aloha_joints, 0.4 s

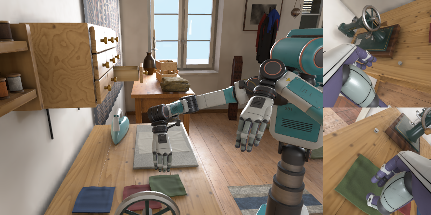R joints 47 65 -32 92 92 -69 -37, 554 -370 65, 0 0 -100, 65 76 0, 22, tips 15 29 122, 21 66 123, 4 66 123, -12 66 120, -28 68 108. L joints 92 10 -61 107 51 -116 77, 515 -78 266, 0 0 -100, -100 0 0, 93, tips 15 10 122, 21 -103 119, 4 -105 123, -13 -106 119, -28 -102 98. Torso joints 289. Camera 1149 123 570, -72 -62 -31, -65 76 0
[1.609, 0.168, -1.059, 1.863, 0.884, -2.025, 1.336, 1.00, 0.015, 0.010, 0.122, 0.021, -0.103, 0.119, 0.004, -0.105, 0.123, -0.013, -0.106, 0.119, -0.028, -0.102, 0.098, 0.822, 1.139, -0.561, 1.603, 1.606, -1.212, -0.644, 0.23, 0.015, 0.029, 0.122, 0.021, 0.066, 0.123, 0.004, 0.066, 0.123, -0.012, 0.066, 0.120, -0.028, 0.068, 0.108, 0.289]

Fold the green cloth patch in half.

[1.607, 0.168, -1.060, 1.863, 0.884, -2.024, 1.336, 1.00, 0.015, 0.010, 0.122, 0.021, -0.103, 0.119, 0.004, -0.105, 0.123, -0.013, -0.106, 0.119, -0.028, -0.102, 0.098, 0.796, 1.137, -0.562, 1.593, 1.606, -1.189, -0.664, 0.24, 0.015, 0.029, 0.122, 0.021, 0.066, 0.123, 0.004, 0.066, 0.122, -0.012, 0.066, 0.120, -0.028, 0.068, 0.108, 0.289]
